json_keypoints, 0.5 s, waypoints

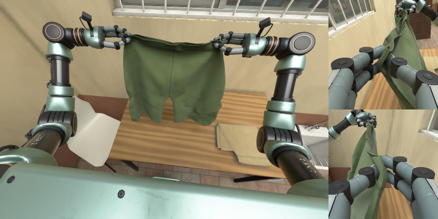R 596 -145 603, 18 98 -8, 97 -17 17, 0, tips 0 -8 146, 12 3 148, -12 4 147. L 599 204 603, 25 -96 -8, -94 -22 -26, 0, tips 0 7 146, 12 -4 147, -12 -3 147. Base. Camera 123 8 831, 56 6 -83, 10 -99 0
{"right": {"points": [574.3, -262.1, 612.7, 586.7, -142.9, 601.0, 606.1, -146.2, 604.4], "thumb": [0.0, -8.3, 146.2], "index": [11.5, 3.4, 147.5], "middle": [-11.5, 4.4, 146.9]}, "left": {"points": [569.3, 319.5, 613.4, 589.9, 201.5, 600.7, 608.7, 206.0, 605.8], "thumb": [0.0, 7.4, 146.1], "index": [11.5, -3.6, 147.4], "middle": [-11.5, -3.5, 147.3]}, "base": [0.0, 0.0, 0.000]}

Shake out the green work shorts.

{"right": {"points": [585.9, -262.0, 621.9, 598.3, -142.8, 609.6, 617.7, -146.1, 613.0], "thumb": [0.0, 16.8, 131.5], "index": [11.5, -17.5, 136.7], "middle": [-11.5, -14.4, 136.7]}, "left": {"points": [581.0, 318.8, 622.7, 601.5, 200.8, 609.5, 620.3, 205.2, 614.7], "thumb": [0.0, -17.8, 131.3], "index": [11.5, 16.8, 136.3], "middle": [-11.5, 16.9, 136.3]}}
